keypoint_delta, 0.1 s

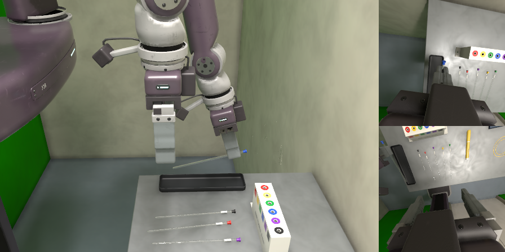R -37 295 479, 0 100 0, 4 0 -100, 94. L 101 451 668, 28 96 -7, -4 -6 -100, 4. Camera 557, 0 50 87, 100 0 0

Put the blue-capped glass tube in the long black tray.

R500500500 L513525505466507503464507512
